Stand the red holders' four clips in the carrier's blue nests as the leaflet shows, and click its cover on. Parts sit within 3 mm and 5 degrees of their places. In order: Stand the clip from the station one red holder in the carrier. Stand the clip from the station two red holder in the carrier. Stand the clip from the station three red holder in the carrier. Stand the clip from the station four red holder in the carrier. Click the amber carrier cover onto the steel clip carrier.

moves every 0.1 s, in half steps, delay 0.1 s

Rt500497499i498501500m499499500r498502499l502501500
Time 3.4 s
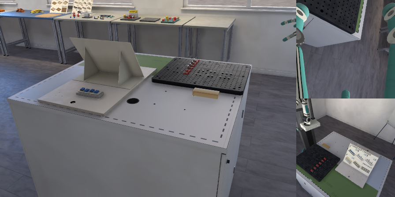C527 R694589597455566560580499560158t500410647i585472647m553573647r447573647l415472647e693513469

Rt500483490i494502501m496495501r491512492l506502501
Rt500475484i480506506m488483506r490514491l520506506
Rt500476482i480506505m488483505r491513490l520506505
Ri482506504m489484504r492512490l520507504
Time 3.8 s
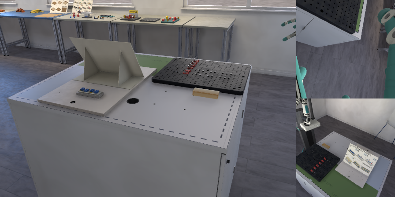C527 R694589597455566560580499560158t500391636i575476650m546564650r439583640l425476650e693513469

Ri482506502m489485502r493510490l520507502
Ri485505502m490487502l519506501
Ri486505502m491488502l515505500
Ri487505501m492489501l511503498
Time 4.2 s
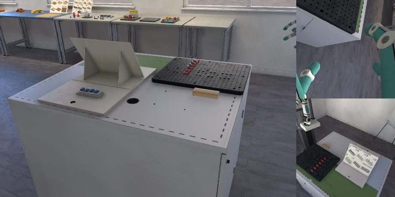C527 R694589597455566560580499560158t500382627i554482653m533546653r432594630l449483653e693513469

Ri486505500m491488500r499501499l507502498
Ri485505499m491488499l506502497
Ri486504499m491488499l506502497
Ri486504498m492488498l505502497
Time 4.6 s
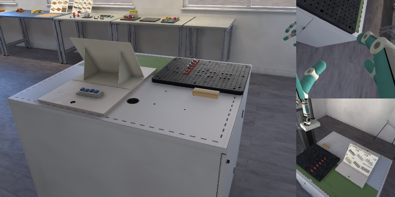C527 R694589597455566560580499560158t500382627i538488654m524533654r431594630l459486650e693513469

Ri487504498m492489498l505502497
R489502500504492493500i487504498m492489498
R470506495509482480500i487504498m492489498
R453510492513472470500i487504497m492489497
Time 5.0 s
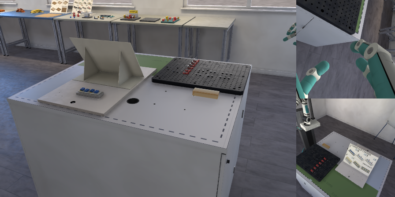C527 R693590597455566560577495563157t500382627i523492652m514520652r431595630l465489647e693513468

R444514494516466465500i486505495m492488495
R438516494519460462500m494491496
R432516491519456459500
R429516491518454458500
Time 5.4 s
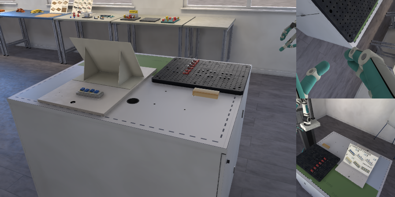C527 R680593595458571557552467579148t500382627i510496648m506509648r431595630l465489647e695514465

R429516491518452458500
R429516491519452459500
R429516491519450459500
R429516491517450461500
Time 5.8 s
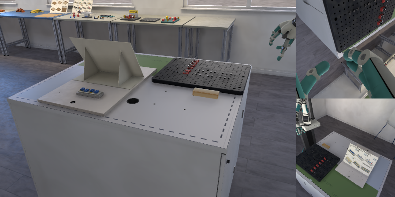C527 R664597593462576553507445583147t500382627i509496647m505509648r431595630l465489647e698514465

R431516492516450462500
R431516492515448461500
R429518491513448462500
R428518492513448465500
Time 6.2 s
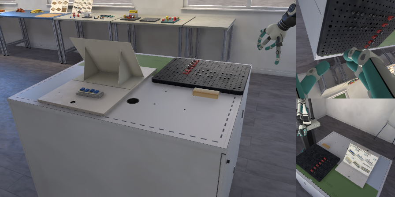C527 R649601591467581549458441569147t500382627i509496647m505509647r431595630l465489647e699513470

R429516491513446465500
R432516491512448466500
R436514492512452469500
R445512492510456473500
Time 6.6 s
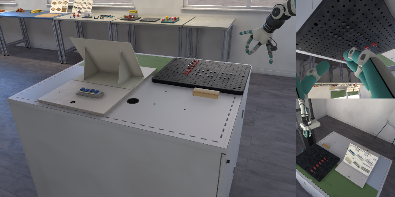C527 R633605589470585544422452540147t500382627i509496647m505509647r431595630l465489647e697513478

R453512492509460477500
R469508497504474485500
R487502498502490493500
R499498499500498500500
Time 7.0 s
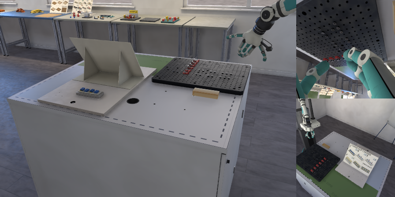C527 R624607588473587542408464517147t500382627i509496647m505509648r431595630l465489647e693513484

R504498499
hold
hold
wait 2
R503498500
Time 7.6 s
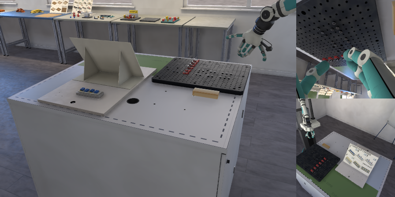C527 R624607588473587542408463516147t500382627i509496647m505509648r431595630l465489647e693513484

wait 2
B500499500
B502495502
B505487505
B508478508
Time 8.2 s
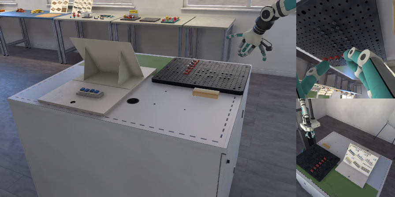C527 R624607588473587542408463516147t500382627i509496647m505509648r431595630l465489647e693513484

B511469510
B513461513
R503500503 B516455516
B519449518
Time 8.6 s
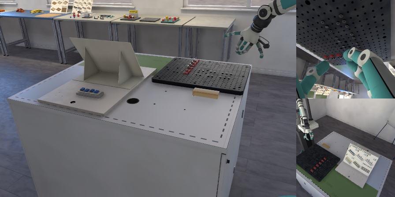C527 R625607601471587541408463513147t500382627i509496647m505509648r431595630l465489647e697513497

B521444519
B522440521
B523438522
B523436522
